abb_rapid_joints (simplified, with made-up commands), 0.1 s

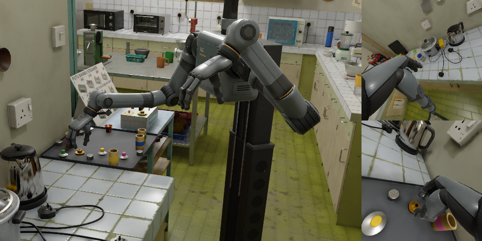R joints 11 22 -10 90 30 -57 -9, 606 -271 53, 4 1 -100, 94 34 4, 35, tips 17 21 124, 26 72 125, 6 73 124, -13 40 66. L joints -14 63 55 131 81 -102 16, 381 471 458, 0 0 -100, -100 0 0, 96, tips 17 13 122, 29 -106 123, 6 -107 125, -18 -107 121. Torso joints 799. Base. Camera 879 1476 791, -38 -87 -33, -92 38 5
T_ROB_R: MoveAbsJ [10.7,22.4,-9.7,90.0,29.9,-57.3,-9.2], v10, fine, tool0;
T_ROB_R: g_MoveTo 34.8;
T_ROB_R: Set_thumb [17.0,21.2,123.6];
T_ROB_R: Set_index [25.8,72.4,124.7];
T_ROB_R: Set_middle [5.6,72.6,124.3];
T_ROB_R: Set_ring [-13.1,40.0,66.3];
T_ROB_L: MoveAbsJ [-13.5,63.4,55.4,130.8,81.3,-101.8,15.8], v10, fine, tool0;
T_ROB_L: g_MoveTo 96.0;
T_ROB_L: Set_thumb [16.9,12.6,122.0];
T_ROB_L: Set_index [29.1,-106.0,123.5];
T_ROB_L: Set_middle [5.6,-106.9,124.6];
T_ROB_L: Set_ring [-18.0,-107.0,121.0];
Set_torso [798.9];
Set_base [0.0,0.0,0.0];

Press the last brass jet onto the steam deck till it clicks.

T_ROB_R: MoveAbsJ [10.6,22.4,-9.6,90.1,29.9,-57.3,-9.2], v10, fine, tool0;
T_ROB_R: g_MoveTo 35.1;
T_ROB_R: Set_thumb [16.9,21.5,123.5];
T_ROB_R: Set_index [25.9,72.5,124.7];
T_ROB_R: Set_middle [5.6,72.7,124.3];
T_ROB_R: Set_ring [-13.2,40.0,66.4];
Set_base [0.1,0.0,0.0];
